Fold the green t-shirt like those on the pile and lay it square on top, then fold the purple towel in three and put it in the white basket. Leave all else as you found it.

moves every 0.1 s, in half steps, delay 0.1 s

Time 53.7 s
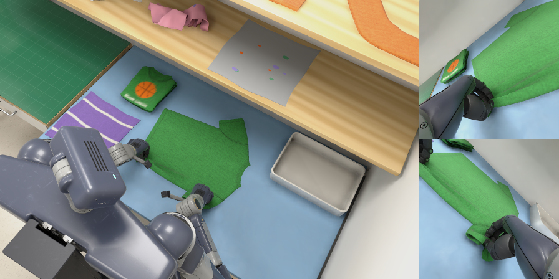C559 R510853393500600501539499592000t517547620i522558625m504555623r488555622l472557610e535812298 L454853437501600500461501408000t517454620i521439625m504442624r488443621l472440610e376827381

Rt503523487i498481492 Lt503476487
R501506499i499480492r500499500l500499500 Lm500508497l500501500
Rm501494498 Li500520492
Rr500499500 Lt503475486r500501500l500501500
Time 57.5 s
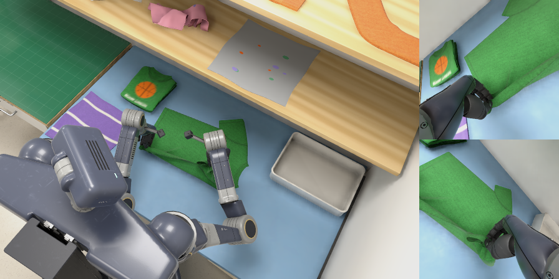C559 R522831422486593466536537586000t516548620i517559625m503554623r488552622l472554610e544804349 L458843446486593466464463414000t512452620i517440626m503442626r488448621l473446609e441820375

R506516519493500501500 L501502507491500502500
R505516517494500503500 L501502507491500502500
R505514514494500503500 L501500504494500503500
R504508507 L499500501
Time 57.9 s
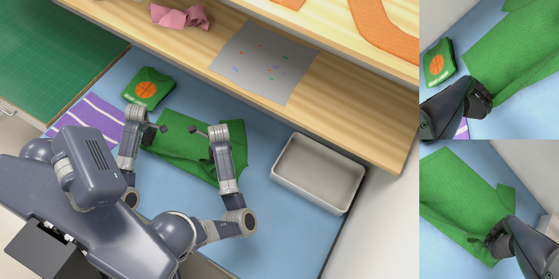C559 R524834427484590460535543583000t516548620i517559625m503554623r488552622l472554610e543802354 L458843448483590460465457417000t512452620i517440626m503442626r488448621l473446609e445817379

hold
hold
hold
hold
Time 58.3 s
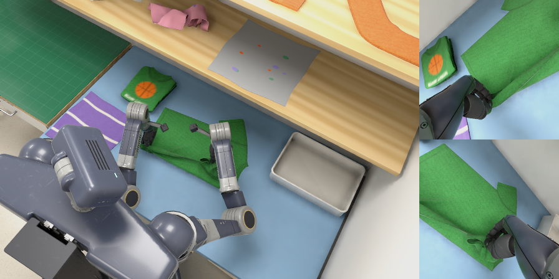C559 R525835428483590459535544583000t516548620i517559625m503554623r488552622l472554610e543802355 L458843448482590459465456417000t512452620i517440626m503442626r488448621l473446609e445817380

hold
L499500499
hold
L499500499
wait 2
R501502504499500501500 L497502500499500501500
R502506511497500503500 L499504501
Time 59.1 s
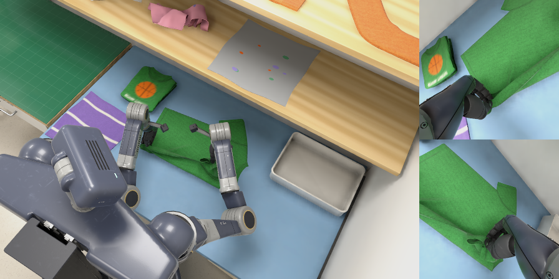C559 R525835428483590459535544583000t516548620i517559625m503554623r488552622l472554610e543802355 L459844448482590459465456417000t512452620i517440626m503442626r488448621l473446609e445817380

R504508516e501486516 L500506503497500500500
R505510517497500500500 L500506503
R505514517496500501500 L500506503499500501500
R506514519 L500506503499500501500
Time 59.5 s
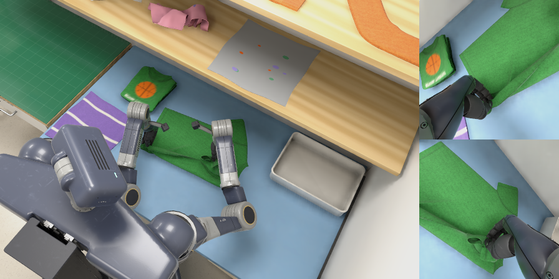C559 R526838431482588456534547581000t516548620i517559625m503554623r488552622l472554610e543800358 L459845449482589458465454418000t512452620i517440626m503442626r488448621l473446609e445816381

R508514520499502501500 L501506504497500500500
R508518520 L501508504497500500500
R505518520499500501500 L500508506
R506518519 L498508504499500501500
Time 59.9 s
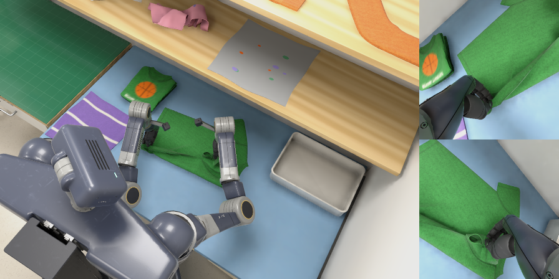C559 R528842436481587455534549580000t516548620i517559625m503554623r488552622l472554610e541798361 L459847450481588456466452419000t512452620i517440626m503442626r488448621l473446609e446816382

R506518516 L500506503496500501500
R505516514499500499500 L500506503
R504514513 L500506503
R504512510500500500500 L499504501
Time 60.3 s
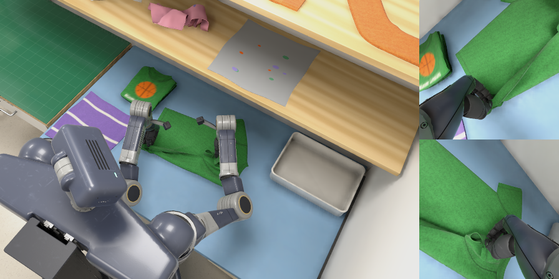C559 R529846440481587454534550580000t516548620i517559625m504554623r488552622l472554610e540797365 L460849451481587454466450420000t512452620i517440626m503442626r488448621l473446609e446815383

L499502499499500501500
L499500499
hold
hold
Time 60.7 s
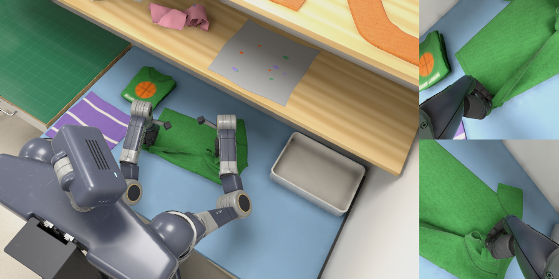C559 R530847441481587454534550580000t516548620i517559625m504554623r488552622l472554610e539797366 L460849451480586453466449421000t512452620i517440626m503442626r488448621l473446609e446815384

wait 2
Rt503521488i503480492m501495498r500501500l500501500 L499498499501500499500t507477487i503520491m502510495r499499500l499499500
R499496499t501507497i503489496m501501500r499507500l500506500 L499496499t505492496i503511496m502503497r499493501l499494500
R499494499503500500500t500487502i503502499m500510501r500511500l500510500 L499496499501500499500t502513502i502498499m501494499r500492500l498488500
R497494500504500499500t498479504i503508500m500513502r500514500l500512500 L499496499504500499500t500521504i499492500m500490500r500488500l501490500
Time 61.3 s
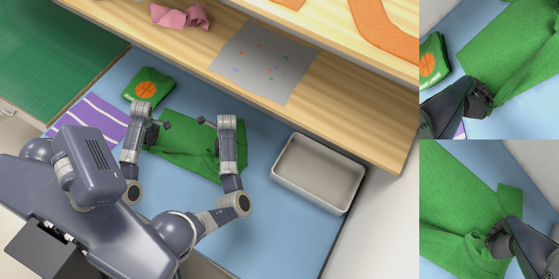C559 R530847441481587454534550580000t517547620i519560626m504555624r487556622l472558610e539797366 L460849451481587454466450420000t515453621i522440626m504442625r487444622l472443609e446815383

R499496499504500499500t498477504i502509500m500512502r500509500l501508500 L499496499506500497500t500523504i499491500m500490501l501491500
R499498499506500497500t499486502m500505501r500505500l501506500 L499496499506500497500t500514502m500495501r500492500l501494500
R499498499506500497500t500496500i500502500r500502500 L500498500506500497500t500504500i500498500r500496500
R500498500507500496500 L501500501507500496500
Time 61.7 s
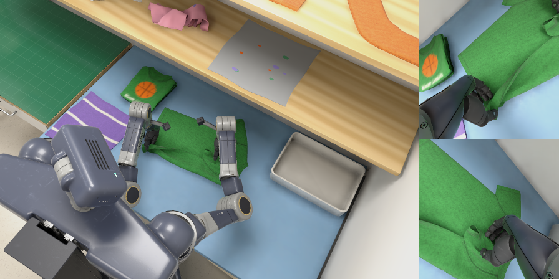C559 R530846441482589458534546582028t515525624i521568625m504568626r487567622l473569610e539798364 L460848452482589458465454418028t515475625i521432625m504432625r487433622l472431610e445816382

R501498504510500493500t500501500 L501500504512500495500t500499500
R502500509513500494500 L502498509514500495500t500499500e496506487
R504500513516500494500 L504498513516500494500
R506500516516500494500 L506498516517500492500
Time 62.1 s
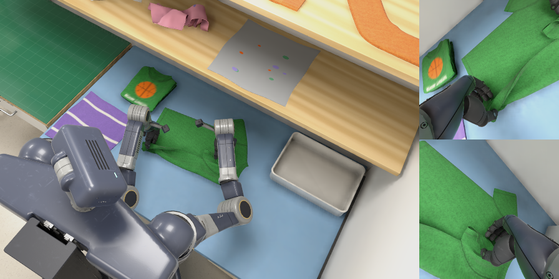C559 R531847443485593465536538585027t515526624i521568625m504568626r487568622l473570610e540800362 L461848454485593466464463415027t515474624i521432625m504432626r487432622l472430610e444818380

R506500516516500494500 L506500516516500494500
R505500514516500494500e503502492 L504498516513498494500
R505500514512500495500 L505498517512500495500
R506500516510500496500 L506500516510500496500
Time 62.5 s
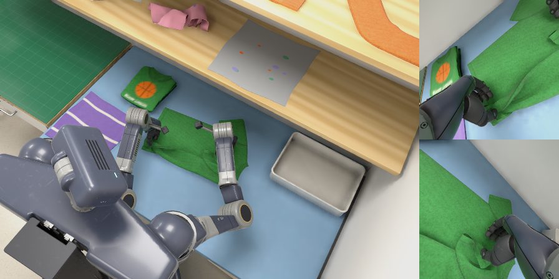C559 R532847447490597476537526589027t515526624i521568625m504568626r487568622l473570610e540801359 L462848458490597476463474411027t515474624i521432625m504432626r487432622l472430610e442819377

R506500519507500496500 L506500516507500496500
R506500519507500496500 L505498517507500496500
R506498519507500496500 L506498519507500496500
R506498516506500497500 L506500519507500496500
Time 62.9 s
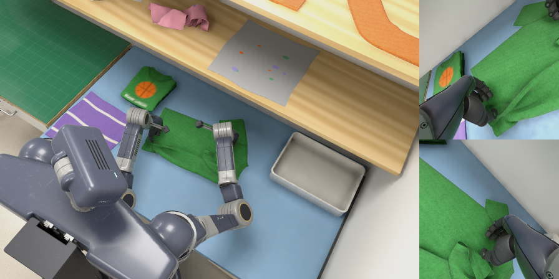C559 R534847452492598482538520590027t515526624i521568625m504568626r487568622l473570610e540801360 L464848462493598482462481410027t515474624i521432625m504432626r487432622l472430610e441820378

R508498517507500499500 L508500517507500496500
R508500517509500498500 L506498516506500497500
R505498517507500496500 L506496516506500497500
R504494516506500497500 L506494519509500498500
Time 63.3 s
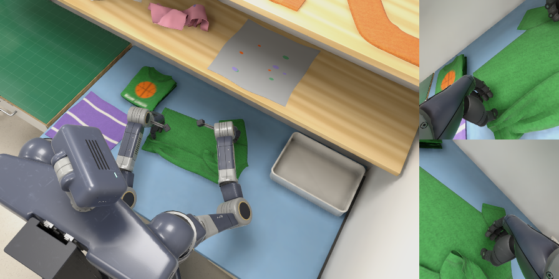C559 R536847456494599487538515591027t515526624i521568625m504568626r487568622l473570610e540801361 L466848467495599487462486409027t515474624i521432625m504432626r487432622l472430610e441819379

R506488516506500497500 L505488517509500498500
R506486516507500496500 L506484516506500497500
R506482516507500496500 L506480516506500497500
R505480514506500497500 L505480514506500497500
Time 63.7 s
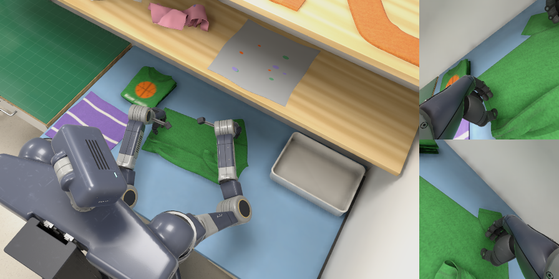C559 R538845460496600491538509592027t515526624i521568625m504568626r487568622l473570610e539800362 L468846471497600492461491408027t515474624i521432625m504432626r487432622l472430610e442818381

R502486509 L502486509
hold
hold
hold
B504500500
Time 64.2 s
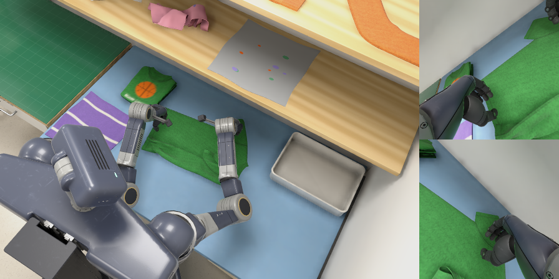C559 R539843462497600493538507592027t515526624i521568625m504568626r487568622l473570610e539799363 L469844473497600494461493408027t515474624i521432625m504432626r487432622l472430610e444817382

B513500500
B524500500
B530500500
B526500500
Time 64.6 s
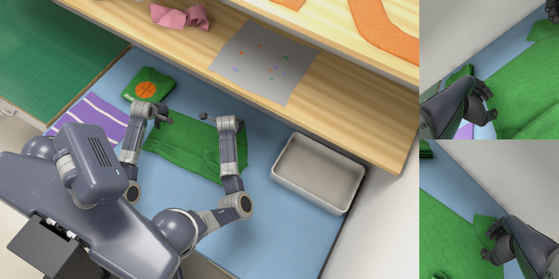C559 R541843466497600494538507592027t515526624i521568625m504568626r487568622l473570610e542799368 L471843477498600494461494408027t515474624i521432625m504432626r487432622l472430610e446817387

B515500500
hold
hold
hold
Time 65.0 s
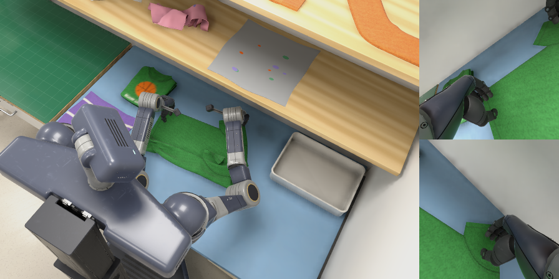C559 R546844474497600493538508592027t515526624i521568625m504568626r487568622l473570610e546799374 L476844485497600493461493408027t515474624i521432625m504432626r487432622l472430610e450818393

hold
hold
hold
hold
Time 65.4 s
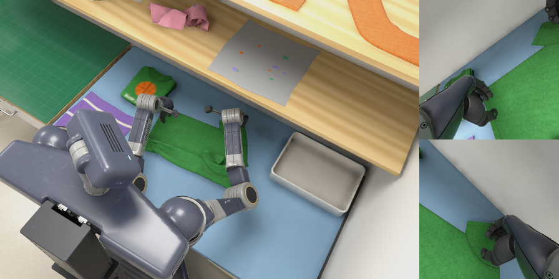C559 R545843473497600493538508592027t515526624i521568625m504568626r487568622l473570610e546799374 L475844484497600494461493408027t515474624i521432625m504432626r487432622l472430610e450817393

hold
hold
R503498506 L500500506
R505500514501500499500 L502500514501500499500
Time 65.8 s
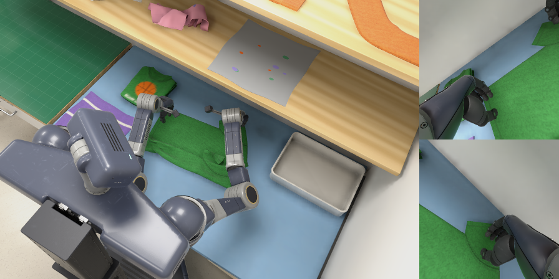C559 R545843473497600493538507592027t515526624i521568625m504568626r487568622l473570610e546799374 L475843484497600494461493408027t515474624i521432625m504432626r487432622l472430610e450818393

R506500519 L503500519
R506500519501500499500 L503500519503500500500
R506500519504500499500 L506500519504500499500
R506502519 L506502519
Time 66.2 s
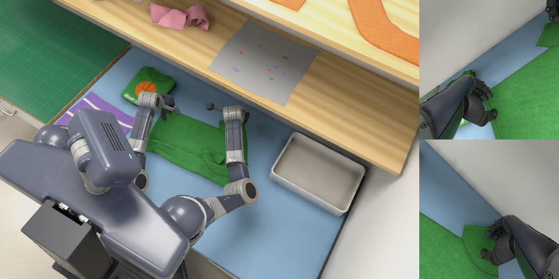C559 R547843477498600494538507592027t515526624i521568625m504568626r487568622l473570610e545797377 L476844488498600495461494408027t515474624i521432625m504432626r487432622l472430610e451816395

R508504520504500499500 L503504519503500497500
R506504519504500499500 L503504519
R506506516503502497500 L504506516504500499500
R506508516503500497500 L505506514
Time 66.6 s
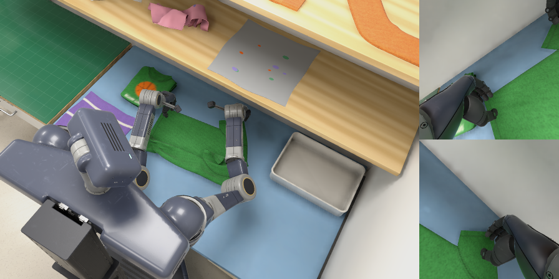C559 R548845482498600497538504592027t515526624i521568625m504568626r487568622l473570610e543796380 L477845492499600497461497408027t515474624i521432625m504432626r487432622l472430610e452815398

R505510514506500497500 L505512512504500499500
R504514510 L502516509
R501520504 L500520503
R500520503501500499500 L499518501501500499500
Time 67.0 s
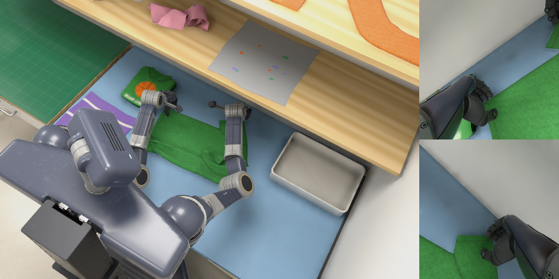C559 R550847485500600499539501592027t515526624i521568625m504568626r487568622l473570610e541795382 L479848495499600499461499408027t515474624i521432625m504432626r487432622l472430610e451816399

R499516501 L499516499
R497514497 L499514499
L500508497
hold
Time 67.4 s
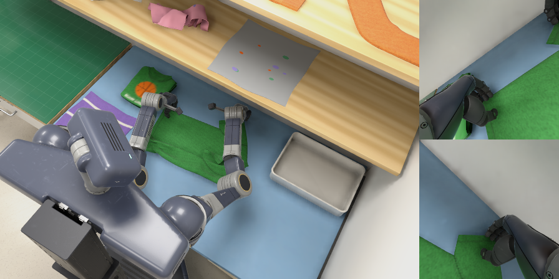C559 R550852486500600500539500592027t515526624i521568625m504568626r487568622l473570610e540796383 L479852496500600500461500408027t515474624i521432625m504432626r487432622l472430610e450817398

R499498499 L499498499
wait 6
R500500497
R500502497 L499500499
L499504499
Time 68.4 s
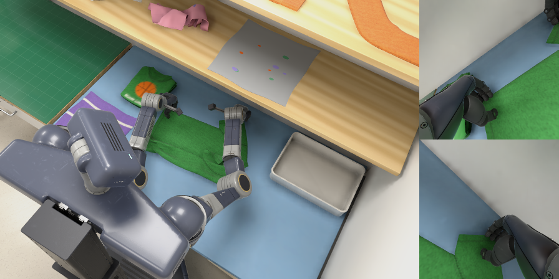C559 R550852486500600500539500592027t515526624i521568625m504568626r487568622l473570610e540796383 L479852496500600500461500408027t515474624i521432625m504432626r487432622l472430610e450817398

R497502497 L499506499
R497504497 L499504499
R499504499 L499506499
hold
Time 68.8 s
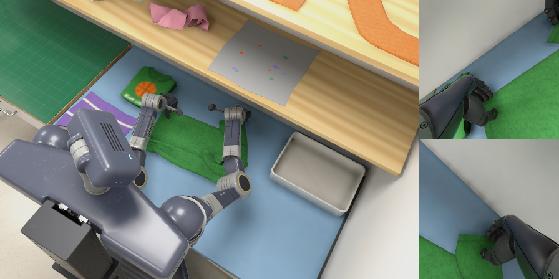C559 R550852486500600500539500592027t515526624i521568625m504567625r487568622l473570610e540796383 L479852496500600500461500408027t515474624i521432625m504432625r487432622l472430610e450817398

R499506499
Ri500499500
hold
Rm500501500 L499508499
Li500501500
Rt500501501i500500501
hold
Rt500501500
R499506496t500505499i500497499m500499500r500493500l500494500 Lt500496500i500501500m500501500r500506500l500506500
R497506494t501509498i500495499m500497500l500493500 L497506494t501489498i500505499m500503499
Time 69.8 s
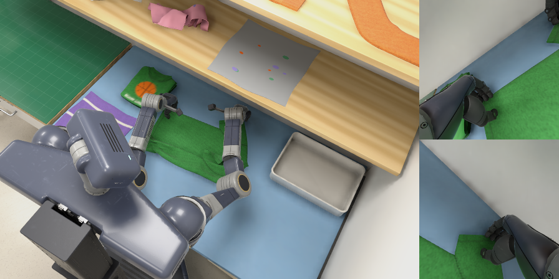C559 R550852486500600500539499592026t515526625i521567626m504568625r487568622l473570610e539796383 L479852496500600500461500408026t515474624i521433625m504433625r487432622l472430610e450817398

R496504493t501514496i500492498m500496499r500494500 L496506493t502478493i500511497m500506498r500505500
R495504491t502519494i500490497m500495498 L496506493t504470488i499516495m500509497r500503500l500503500
R496504490t502524490i500487495m500493497r500498500l500499500 L496504493t503474488i499515495m500509498r500502500
R496504490t502517493i500491497 L495504491t502483492r500503500l500503500
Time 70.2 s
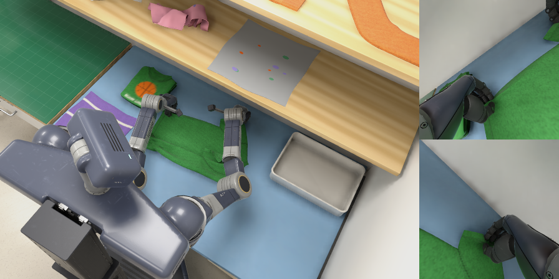C559 R550852485500600500539500592006t516540621i521559624m504563624r487561622l473563610e540797382 L479853495500600500461500408001t517456619i521442623m504439623r487438622l472436610e449817398

R498504491t503519491i499488496m500494499r500498500l500498500 L495504491t503481490i500514495m500506498r500503500l500503500
R495504491t503519490i499486495m500495499 L495506491t503479489i500516494m500506498r500504500l500503500
R496504490t503520489i499484494m501495499r500498500l500497500 L495506491i500517494m501507498l500503500
R496506490i499483494m501495499r500497500l500497500 L496508490t502479489r500502500
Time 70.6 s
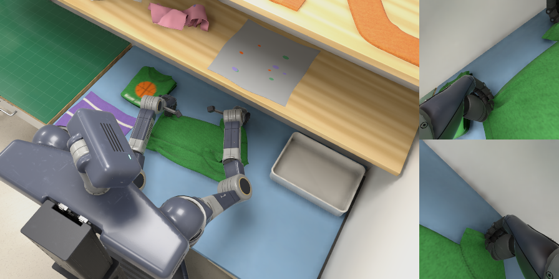C559 R549852484500600501539499592000t516548619i521558624m504557622r488559622l473561610e540798381 L478853494501600501461501408000t517454620i521441624m504443623r487442622l472440610e448818397

R496506493t504519490i498482494r500497500l500497500 L496508490499500501500t502478488i498518493m500506498r500502500l500502500
R497506494t503520489i498482493m500495498r500497500l500497499 Lt502477488i497519493m500506498r500502500l500502500
Rt504521488i498482492m500494498r500497500 Lr500502500
Rt504522488i497481492l500498500 Li500520493m501506498r500502500l501502500
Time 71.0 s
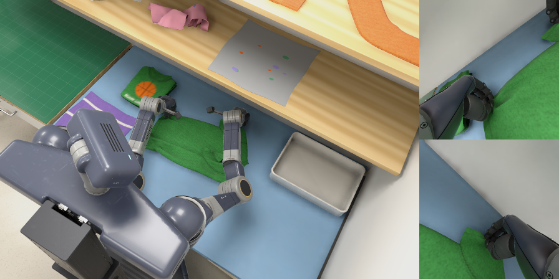C559 R549852483500600501539499592000t516548619i523557625m505555623r487555622l473557609e541799380 L478853492501600501461501408000t517454620i520441624m504446623r487445622l472443610e448819395

Rr500498500l500498500 Lt503476487i501521492r500502500l501502500
Rt504520489m500494498 Lt503475486i499521492m500507497r500502500
Ri501480492 Lr500502500l500502500
Rt507521488r500499500l500499500 Lm500507497
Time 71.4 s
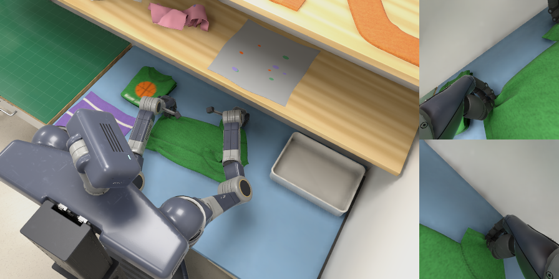C559 R548852483500600501539499592000t512551619i518557625m504554623r487553622l472555609e541799380 L478853493501600501461501408000t517453620i525443625m504447623r487447622l473445610e448819396

Rm501494497 Li500521491
Rt508522488i503479491r500499500l500499500 Lt505476487
Li502522491
Lr500501500l500501500
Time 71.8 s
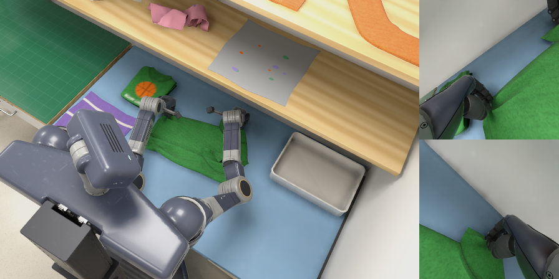C559 R549852483500600501539499592000t512550619i517557625m504554624r487552622l472554609e541799380 L478852492501600501461501408000t514452620i517441626m503447624r487449622l473447610e448819396

Rm501493497r500499500 Li501523490
Lt503476486i499523490m501508496
Rl500499500 Lm501507497r500501500
Rt508522487i503478491
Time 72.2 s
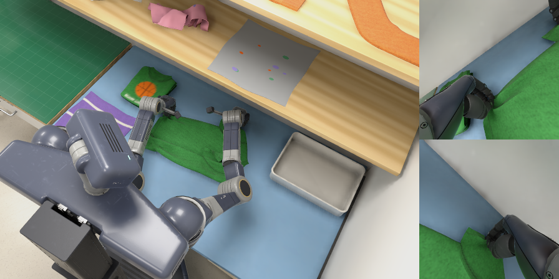C559 R549852483500600501539499592000t511551619i517557625m504554624r487551622l472553609e541799380 L478852492501600501461501408000t517451620i521441626m504448623r487450622l472447610e448819396

hold
Rm500492496 Ll500501500
Rt507523487r500499500
hold
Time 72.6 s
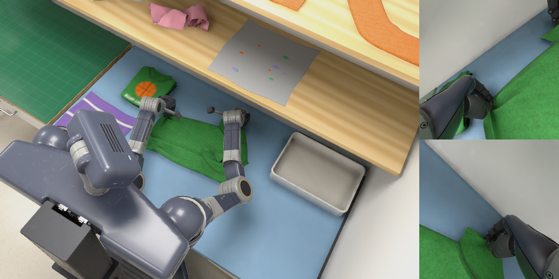C559 R549852483500600501539499592000t513550620i520556626m504554624r487551622l472552609e541799380 L478852492501600501461501408000t516451620i518441626m504448624r487450622l472448610e448819396

Ri500478490l500499500
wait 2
R496504496 L496508498
R496496493 L494506497
R495488491500500500500 L494502497
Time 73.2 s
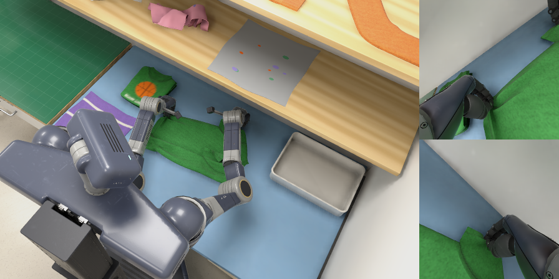C559 R549852482500600500539500592000t513551620i521556626m504553624r487550622l472551609e541799379 L478852492501600501461501408000t516451620i518442626m504448624r487450622l472448610e448819396

R495480488 L493498495500500500500
R494474487501500499500 L493494495503500500500
R494472487504500499500 L495490494i502523490
R492472483504500499500 L496488493504500499500
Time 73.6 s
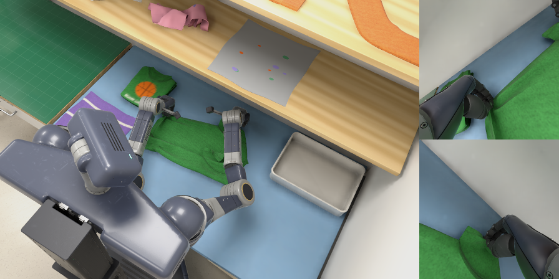C559 R548848480501600501539498592000t513551620i521556626m504553624r487550622l472551609e542800377 L477852492500600502461502408000t516451620i518442626m504448624r487450622l472448610e447819395

R492472480503500497500 L496488493
R491470478504500496500 L495490494504500499500
R490470480506500497500 L496490493506500497500
R488468475506500497500 L495488491507500496500
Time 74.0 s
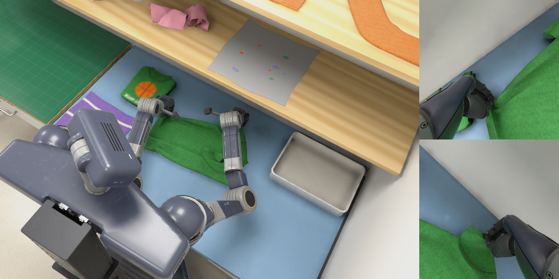C559 R547841476503600505539494592000t513551620i521556626m504553624r487550622l472551609e544802372 L476849491501600505461505408000t517451620i521442626m504449624r487450622l472448610e446820393

R487464471507500496500 L495488491507500496500
R486462467510500496500e510512469 L493488490510500496500
R483462464510500496500 L495486488510500496500
R482464462510500496500 L495488488510500496500
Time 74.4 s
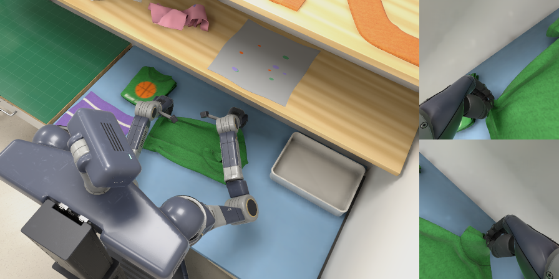C559 R544834470505599512539487591000t513551620i521556626m504553624r487550622l472551609e546805366 L476847489504599512461512409000t517451620i521442626m504449624r487450622l472448610e442823390

R482470462510500496500 L495490488512500495500
R483480461512500495500 L494494487513500494500
R483490461512500495500 L492498488512500495500
R483498464510500496500 L492500488512500495500
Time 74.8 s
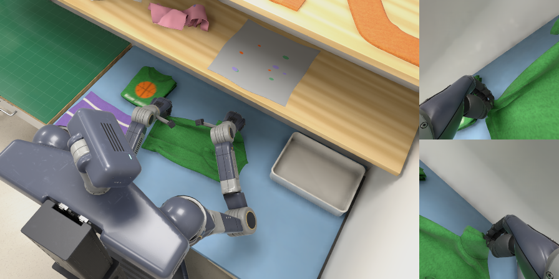C559 R541828462509597521538477590000t513551620i521556626m504553624r487550622l472551609e545810357 L475845487508598520462522410000t517451620i521442626m504449624r487450622l472448610e435826386

R485502465510500496500 L495498488510500493500
R483506467509500495500e478526458 L495500488509500495500
R483508467509500495500e475526458 L495500488510500496500
R485510468510500496500e468528456 L495502488510500496500
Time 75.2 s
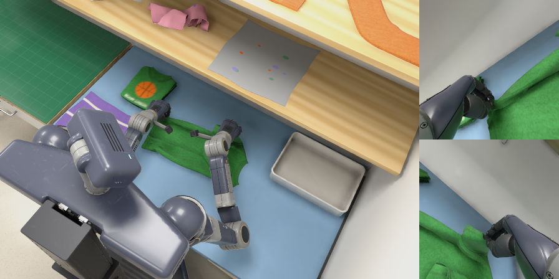C559 R537829455512595528537469588000t513551620i521556626m504553624r487550622l472551609e540817348 L474845485512595528463530412000t517451620i521441626m504449624r487450622l472448610e426829383

R486514467510500496500 L493502490510500496500
R486516470507500496500 L493502490509500495500
R487516474506500497500 L495504488507500496500
R488518475506500497500 L495504491506500497500
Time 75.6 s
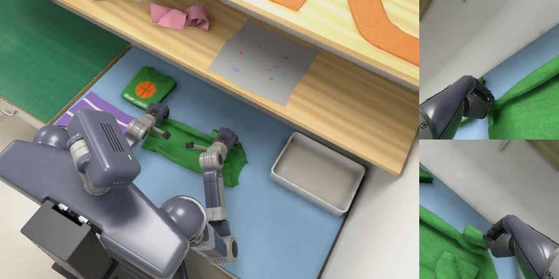C559 R535832449515593535536462585000t513551620i521556626m504553624r487550622l472551609e531824337 L473845483515593535464537415000t517451620i521441626m504449624r487450622l472448610e416831381

R491518478506500497500 L496502493506500497500
R494510487504500499500m501492496 L497500494506500497500
hold
hold
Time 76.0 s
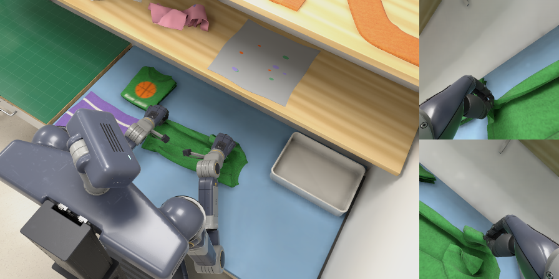C559 R533835445516591538536459584000t514553619i521556626m503554624r487550622l472551609e521828331 L473846482516591538465541416000t517451620i521441626m504449624r487450622l472448610e408831382

R500500497
hold
hold
hold
R499500499501500499500
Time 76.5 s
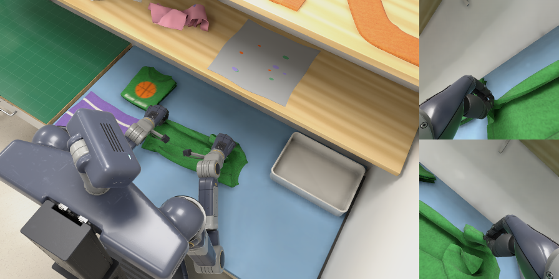C559 R533835445516591538536459584000t514553619i521556626m503554624r487550622l472551609e521828331 L473846482516591538465541416000t517451620i521441626m504449624r487450622l472448610e408831382

R499500499
hold
R499498499
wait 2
R496502493501500499500 L499500496
